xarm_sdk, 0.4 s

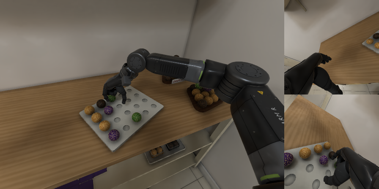R 557 -17 83, 0 0 -100, 43 90 0, 40, tips 15 9 125, 15 84 126, 7 44 74, -10 40 66, -21 39 59. L 318 283 242, 0 0 -100, -88 -48 0, 96, tips 15 12 123, 21 -106 124, 4 -106 125, -13 -107 122, -28 -104 102. Base. Head -15 33. Camera 140 -21 451, 74 -21 -63, -25 -97 3
right.set_servo_cartesian([556.6, -16.7, 83.2, -179.8, -0.1, 154.7])
right.set_gripper_position(351)
right.move_thumb(14.7, 9.3, 124.5)
right.move_index(14.8, 84.2, 125.8)
right.move_middle(6.7, 43.7, 74.0)
right.move_ring(-9.8, 40.0, 66.1)
right.move_little(-21.2, 38.6, 59.2)
left.set_servo_cartesian([318.1, 282.9, 241.8, 179.9, -0.1, -61.4])
left.set_gripper_position(850)
left.move_thumb(15.1, 12.0, 123.1)
left.move_index(21.1, -105.7, 124.2)
left.move_middle(4.0, -106.2, 125.3)
left.move_ring(-12.5, -106.9, 121.5)
left.move_little(-28.1, -104.4, 102.2)
base.move(0.0, 0.0, 0.0)
head.move(-14.6, 32.7)

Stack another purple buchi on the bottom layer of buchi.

right.set_servo_cartesian([555.0, 26.3, 78.9, -180.1, 0.0, 162.3])
right.set_gripper_position(349)
right.move_thumb(14.7, 9.4, 124.5)
right.move_index(14.8, 84.4, 125.8)
right.move_middle(6.7, 43.7, 74.1)
right.move_ring(-9.9, 39.9, 66.0)
right.move_little(-20.9, 38.6, 59.2)
left.set_servo_cartesian([317.9, 283.2, 241.9, 180.0, -0.1, -61.4])
base.move(0.0, -0.1, 0.0)
head.move(-14.7, 32.7)
